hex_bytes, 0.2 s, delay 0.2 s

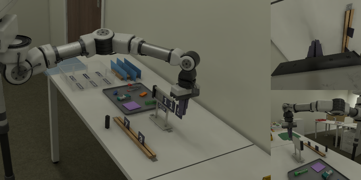R 238 711 1246, 0 100 0, -87 0 -49, 3. Camera 846, 3 45 89, 100 -7 0

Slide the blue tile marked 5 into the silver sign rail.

804802800800800801FFE
